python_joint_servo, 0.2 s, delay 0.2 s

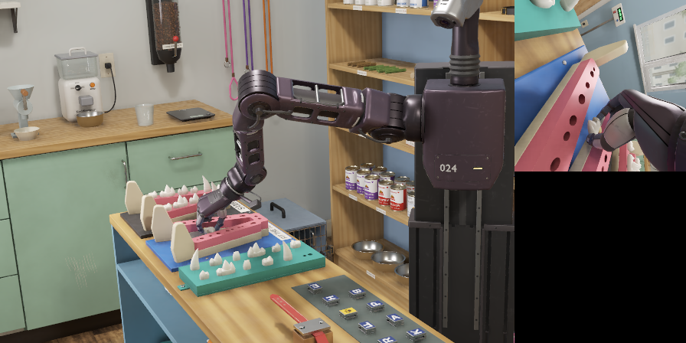R joints -55 125 -68 114 158 48 8, 56 -624 50, -40 -27 -88, 56 -83 0, 15, tips 13 20 105, 13 59 105, 5 37 58, -8 34 53, -18 33 47. Torso joints 713. Base. Camera 1787 19 712, -92 -27 -27, -27 96 -5
arm.servo_j([-0.967, 2.183, -1.191, 1.982, 2.762, 0.838, 0.139])
arm.gripper.move(0.015)
arm.move_thumb(0.013, 0.020, 0.105)
arm.move_index(0.013, 0.059, 0.105)
arm.move_middle(0.005, 0.037, 0.058)
arm.move_ring(-0.008, 0.034, 0.053)
arm.move_little(-0.018, 0.033, 0.047)
torso.move(0.713)
base.move(0.000, 0.000, 0.000)

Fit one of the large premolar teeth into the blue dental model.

arm.servo_j([-0.585, 2.226, -1.583, 2.050, 2.373, 0.976, 0.362])
arm.gripper.move(0.000)
arm.move_thumb(0.014, 0.026, 0.104)
arm.move_index(0.014, 0.054, 0.104)
arm.move_ring(-0.008, 0.034, 0.052)
arm.move_little(-0.018, 0.033, 0.046)
torso.move(0.712)
